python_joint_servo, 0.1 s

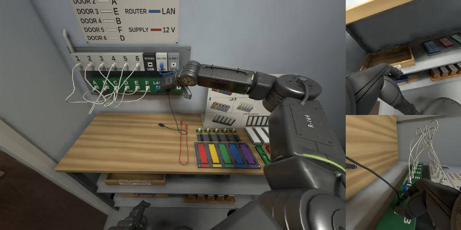R joints 106 56 -101 99 68 -39 -25, 647 -238 1038, 68 -32 -66, 42 91 0, 5, tips 14 26 105, 13 51 105, 5 38 53, -8 36 47, -18 35 43. L joints -29 3 -26 126 0 -68 23, 264 17 661, -23 -32 -92, -97 13 20, 81, tips 13 10 103, 18 -89 104, 3 -90 105, -11 -90 102, -24 -88 86. Torso joints 646. Base. Head -24 40. Camera 128 -35 1326, 70 -31 -64, -41 -91 0
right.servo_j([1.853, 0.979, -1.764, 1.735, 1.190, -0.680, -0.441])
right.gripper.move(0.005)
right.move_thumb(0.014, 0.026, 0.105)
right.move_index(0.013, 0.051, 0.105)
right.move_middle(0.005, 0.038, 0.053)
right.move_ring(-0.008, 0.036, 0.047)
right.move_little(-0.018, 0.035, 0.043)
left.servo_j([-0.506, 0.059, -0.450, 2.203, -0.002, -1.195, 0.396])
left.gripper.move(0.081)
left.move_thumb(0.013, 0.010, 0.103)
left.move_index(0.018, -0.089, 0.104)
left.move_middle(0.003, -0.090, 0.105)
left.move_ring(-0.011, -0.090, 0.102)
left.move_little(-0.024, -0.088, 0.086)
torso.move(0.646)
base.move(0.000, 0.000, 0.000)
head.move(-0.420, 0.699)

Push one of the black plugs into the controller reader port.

right.servo_j([1.767, 1.022, -1.737, 1.847, 0.751, -0.640, -0.219])
right.gripper.move(0.000)
right.move_thumb(0.014, 0.038, 0.101)
right.move_index(0.015, 0.041, 0.102)
right.move_middle(0.005, 0.038, 0.052)
left.servo_j([-0.504, 0.058, -0.450, 2.201, -0.001, -1.196, 0.396])
head.move(-0.419, 0.699)
